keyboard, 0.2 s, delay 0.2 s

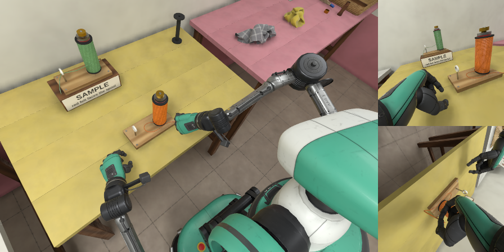R 75 686 451, -8 58 81, -81 44 -39, 0, tips 18 40 107, 20 51 108, 7 44 63, -10 43 56, -22 42 51. L -131 724 283, 19 82 54, 63 32 -71, 11, tips 15 -27 125, 15 -63 125, 6 -43 74, -10 -40 66, -21 -39 60. Base. Camera 777, 12 85 52, 99 -13 0

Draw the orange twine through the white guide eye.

R> a14 s8 i6 q8 l4 ring 0 0 1 L> x6 thumb 0 -1 0 index 0 -2 0 middle 0 -1 -1 ring 0 -1 1 little 0 1 0
